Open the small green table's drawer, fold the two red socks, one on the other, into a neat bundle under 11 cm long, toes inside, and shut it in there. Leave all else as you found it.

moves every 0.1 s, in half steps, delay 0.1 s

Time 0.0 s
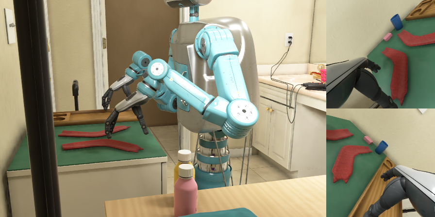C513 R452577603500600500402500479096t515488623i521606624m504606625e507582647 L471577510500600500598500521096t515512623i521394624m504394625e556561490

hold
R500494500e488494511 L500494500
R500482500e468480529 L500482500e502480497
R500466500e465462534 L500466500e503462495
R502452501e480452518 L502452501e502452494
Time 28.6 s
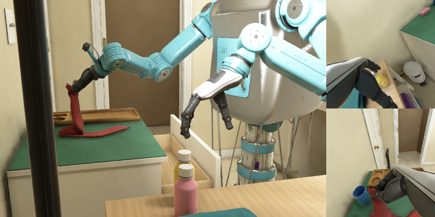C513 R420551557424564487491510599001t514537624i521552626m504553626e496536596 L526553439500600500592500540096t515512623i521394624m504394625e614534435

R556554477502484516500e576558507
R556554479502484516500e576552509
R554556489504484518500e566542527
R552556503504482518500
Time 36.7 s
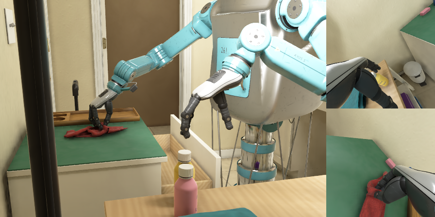C513 R442582555500600499410500457002t514537624i521553625m504555625e496527631 L526553439500600500592500540096t515512623i521394624m504394625e614534435

R514420508500474500500t502505499i500495499m500499500
R518414510500466500500t502505499i500496499
R522414510500464500500t501504499
R530420514500460498500
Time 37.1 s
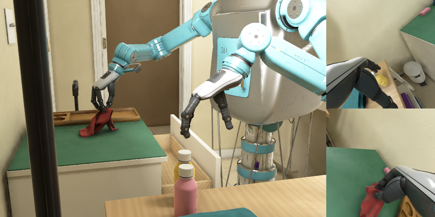C513 R446565557499600500420499440003t514536625i521553626m504555625e495518638 L526553439500600500592500540096t515512623i521394624m504394625e614534435

R538428521500456498500t501504499i500497499
R546440525500454498500
R552450527500454498500t501503499
R548460525500458498500
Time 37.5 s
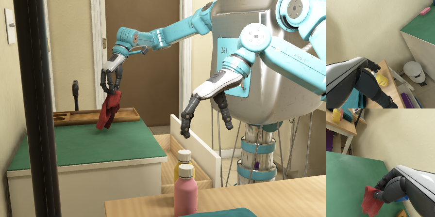C513 R454551561500600500443500418003t515535625i522553626m504555625e496508646 L526553439500600500592500540096t515512623i521394624m504394625e614534435

R540468521500464500500i499498499
R526482512500476500500
R510492506500490498500
hold
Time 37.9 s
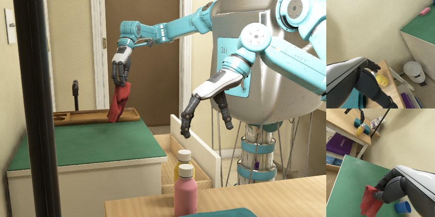C513 R462545565499600500462500407003t515535625i521553626m504555625e499502653 L526553439500600500592500540096t515512623i521394624m504394625e614534435

hold
R500502500
hold
hold
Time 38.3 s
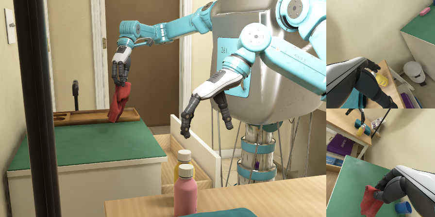C513 R462545565500600500462500407003t515535625i521553626m504555625e499502653 L526553439500600500592500540096t515512623i521394624m504394625e614534435

hold
hold
hold
hold
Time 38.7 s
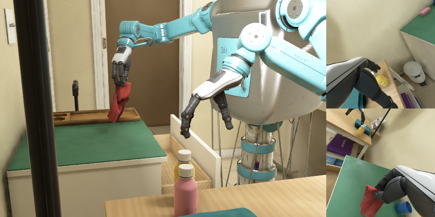C513 R462545565500600500462500407003t515535625i521553626m504555625e499502653 L526553439500600500592500540096t515512623i521394624m504394625e614534435

hold
hold
hold
hold
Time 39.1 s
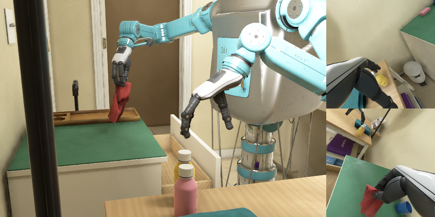C513 R462545565500600500462500407003t515535625i521553626m504555625e499502653 L526553439500600500592500540096t515512623i521394624m504394625e614534435

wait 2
R520502520500488500500
R541504545500476502500
R561506567500466502500
R571508579500458502500
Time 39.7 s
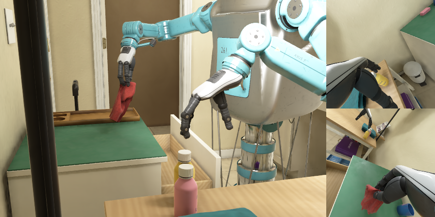C513 R467546571499600500473500404003t515535625i521553626m504555625e503499657 L526553439500600500592500540096t515512623i521394624m504394625e614534435

R575510583500454502500
R575514583500456502500
R573528579500460502500
R565542573500464500500e546452517
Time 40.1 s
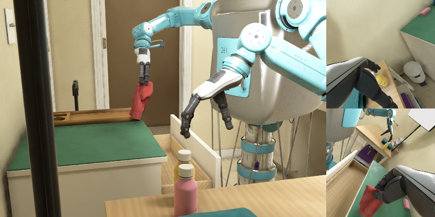C513 R483548588496600500505500400003t515535625i521553626m504555625e517482668 L526553439500600500592500540096t515512623i521394624m504394625e614534435

R549560559500472500500
R531574542500482500500
R520586528500490500500
R512590518
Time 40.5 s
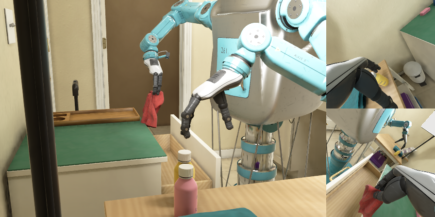C513 R492562600496600499522500402003t515535625i521553626m504555625e524476670 L526553439500600500592500540096t515512623i521394624m504394625e614534435

R510590514
R508590514
R506590514502500500500
R506590510
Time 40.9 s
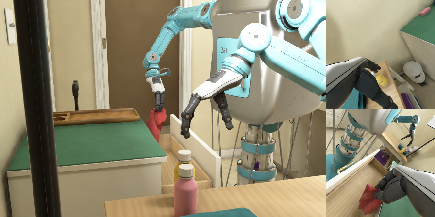C513 R494582603496600499523499403003t515535625i521553626m504555625e519485669 L526553439500600500592500540096t515512623i521394624m504394625e614534435

R506582500
R506572488
R506562476
R508554468
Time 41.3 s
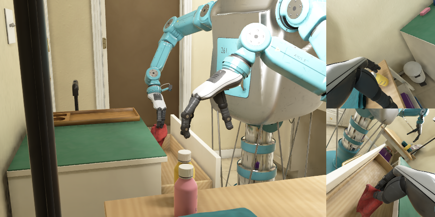C513 R495599602496600499523500403003t515535625i521553626m504555625e515497666 L526553439500600500592500540096t515512623i521394624m504394625e614534435

R515540456500500500500
R521524446500500498500
R521512440
R521508440502500498500
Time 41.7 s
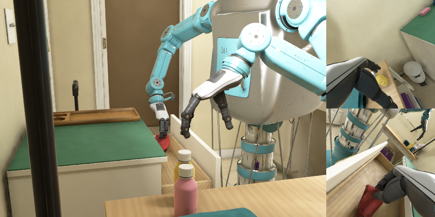C513 R499607592497600499523500403003t515535625i521553626m504555625e512507661 L526553439500600500592500540096t515512623i521394624m504394625e614534435

R521506440e478526472
R521504438500500498500
R519504438500500498500
R521506438500500496500
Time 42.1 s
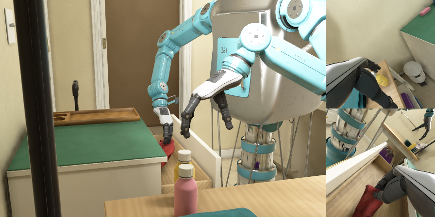C513 R503608579499600500523500403003t515535625i521553626m504555625e508513655 L526553439500600500592500540096t515512623i521394624m504394625e614534435

R519512438500500498500
R517520440
R513530442
R511534442
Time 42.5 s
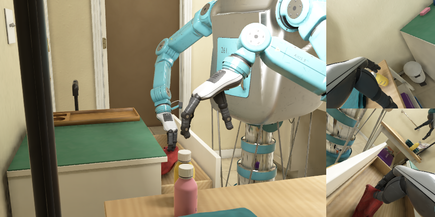C513 R507611566500600500523500403003t515535625i521553626m504555625e506521648 L526553439500600500592500540096t515512623i521394624m504394625e614534435

R511538442500500502500
R511538444
R509534450
R509526458498500502500
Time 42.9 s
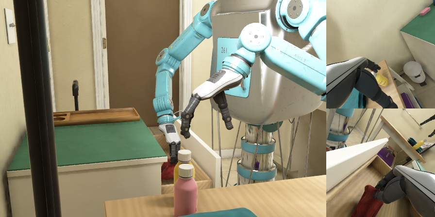C513 R509619553499600500523500403003t515535625i521553626m504555625e506532638 L526553439500600500592500540096t515512623i521394624m504394625e614534435

R504514476
hold
hold
R500500500
R498500502
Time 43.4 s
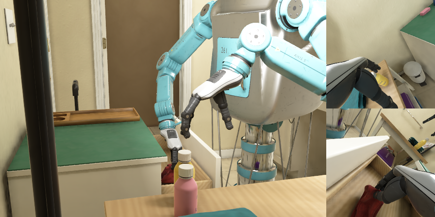C513 R510622549498600499523500403003t515535625i521553626m504555625e507536633 L526553439500600500592500540096t515512623i521394624m504394625e614534435

R488498520500500504500
R477496540500500506500
R473500552498500508500
R473506556498500508500
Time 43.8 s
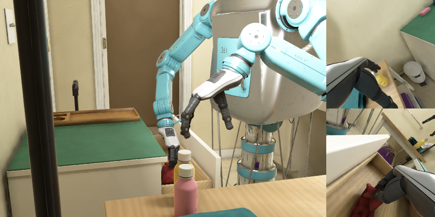C513 R507622555495600499523500403003t515535625i521553626m504555625e506534636 L526553439500600500592500540096t515512623i521394624m504394625e614534435

R475512558498500508500
R475518556498500510500
R477532550498500510500
R485544540498500508500
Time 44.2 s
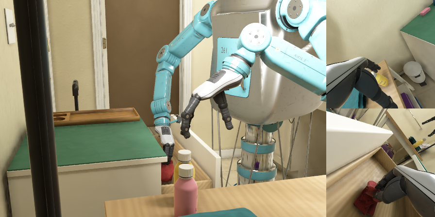C513 R501625566488599497523500403003t515535625i521553626m504555625e506529642 L526553439500600500592500540096t515512623i521394624m504394625e614534435

R490546530498500506500
R490540524498500506500e466490466
R490524516500500506500e470490474
hold
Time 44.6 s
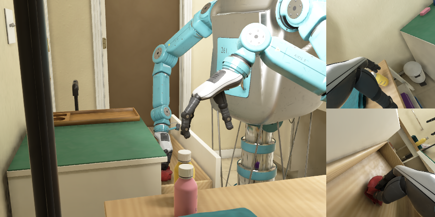C513 R499634572483599496523500403003t515535625i521553626m504555625e502527639 L526553439500600500592500540096t515512623i521394624m504394625e614534435

hold
hold
Rt500502500m500501500e490494494
Rt500499500i500503500m500504500
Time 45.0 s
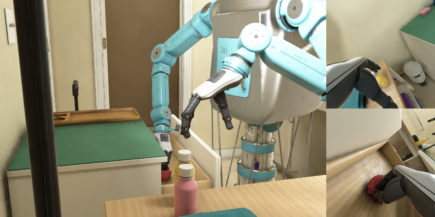C513 R498634573483598496523500403003t515535625i521553626m504555625e501527637 L526553439500600500592500540096t515512623i521394624m504394625e614534435

Rt500494500i500510500m500509500
Rt500492499i500515500m500511500
Ri500512500
R500500500i500506500
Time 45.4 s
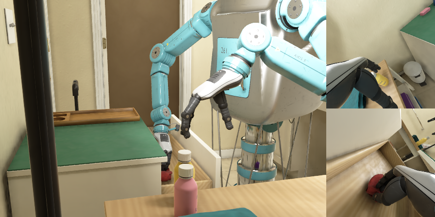C513 R498634573483598496523500403019t515529624i521564626m504564625e499526636 L526553439500600500592500540096t515512623i521394624m504394625e614534435

Rt500498500
hold
R502494498e508502512
R502478500500500498500e534504536
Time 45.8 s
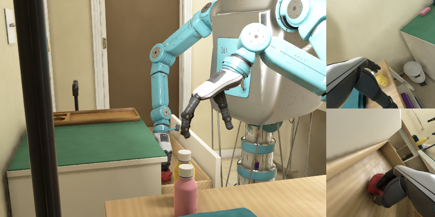C513 R498634573483598496523500403025t515526624i521567626m504567625e499526636 L526553439500600500592500540096t515512623i521394624m504394625e614534435

R498460506e541498553
R492448516e535484556
R494440520e517468546
R500430526500500498500
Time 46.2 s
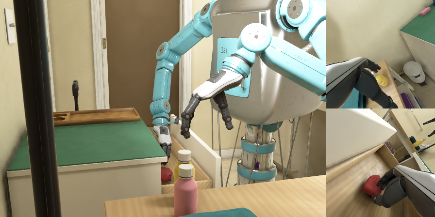C513 R498625575484599496523500403026t515526624i521567626m504567625e506525645 L526553439500600500592500540096t515512623i521394624m504394625e614534435

R499418538502500494500
R499412544502500492500
R501416542500500492500
R504434534500500494500
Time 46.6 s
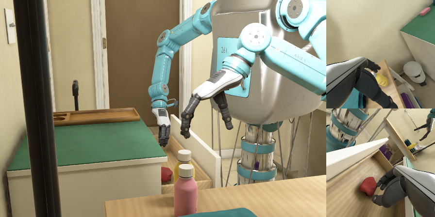C513 R498608583487599498523501403026t515526624i521567626m504567625e507512655 L526553439500600500592500540096t515512623i521394624m504394625e614534435

R502454522500500496500
R500476510
hold
hold
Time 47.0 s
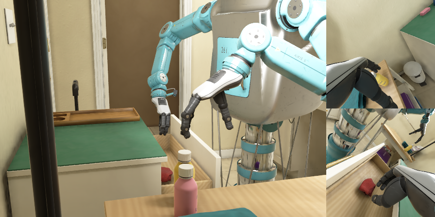C513 R498599587489599498523500403026t515526624i521567626m504567625e510503661 L526553439500600500592500540096t515512623i521394624m504394625e614534435

R502500504i500498500
R518494518498504502500t500505500i500495500m500495500
R536486536496508504500i500494500
R553478555492512508500i500494500m500495500
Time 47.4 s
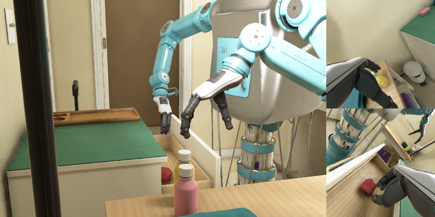C513 R501598590489599497521499402021t515528624i521564626m504565625e511501662 L526553439500600500592500540096t515512623i521394624m504394625e614534435

R565474567490514512500t500504500m500496500
R575474571490516512500
R579476569490514512500i500497499m500499500
R583480563490512514500t501509497i500493497m500497498
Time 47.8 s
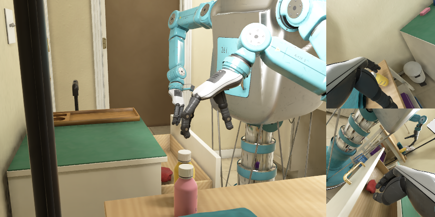C513 R514593604480598492511494401011t515533624i521559626m504560625e520488669 L526553439500600500592500540096t515512623i521394624m504394625e614534435

R585490557492512516500t500501500i500499500m500499500
R577514551492514518500t501507498i500497499m500498499
R561542543492516522500t501510497i500494498m500496499
R536570530492516522500t500497501i500503501m500501501
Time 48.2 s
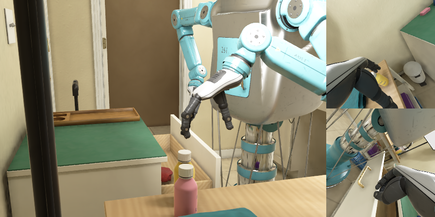C513 R531593615467594488502488401003t516538623i521555624m504558624e523485671 L526553439500600500592500540096t515512623i521394624m504394625e614534435

R514588518494516520500
R502578508496512516500
R496556502498510512500
R480530498
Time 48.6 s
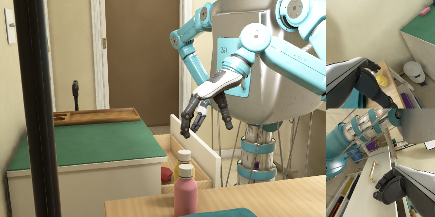C513 R534609619453588487494483402009t515535624i521559626m504559625e522507667 L526553439500600500592500540096t515512623i521394624m504394625e614534435

R462510491
R446502487
R436500485
R420500483500500502500
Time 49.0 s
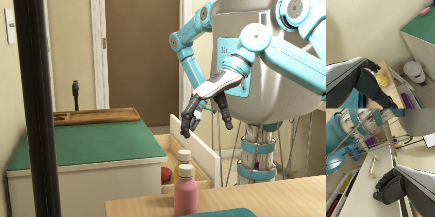C513 R526612617452587488493483402009t515534624i521559626m505559625e522510665 L526553439500600500592500540096t515512623i521394624m504394625e614534435

R410500479
R406500479
R408500479m499501500
R408500479
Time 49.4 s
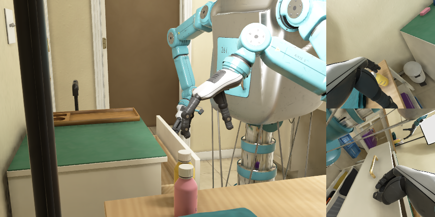C513 R508612613452587488494483402009t515534624i521559626m505559625e519506665 L526553439500600500592500540096t515512623i521394624m504394625e614534435

R408500479
R420498481m499501500e480498490
R438498485e482500490
R456500489e488502492
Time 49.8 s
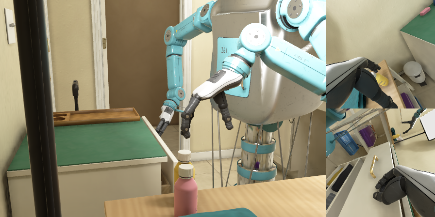C513 R491612609452587488494483402010t515534624i521559626m504559625e515506663 L526553439500600500592500540096t515512623i521394624m504394625e614534435

R466500492m500501501
R472500494
R474500494m500502501
R482500496m500502501
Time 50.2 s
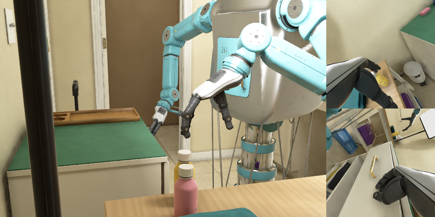C513 R484612607451587488493483402010t515534624i521559626m504559625e513506662 L526553439500600500592500540096t515512623i521394624m504394625e614534435

hold
Rm500502501
R498500500
hold
R514494508
R534488518
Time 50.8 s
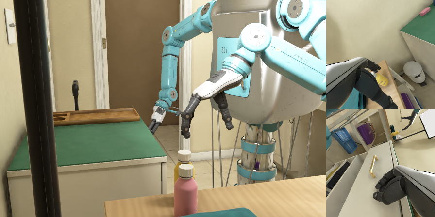C513 R483612607451587488493483402010t515534624i521559626m504559625e513506662 L526553439500600500592500540096t515512623i521394624m504394625e614534435

R556482531
R566476535m500499499
R562478533
R550482527
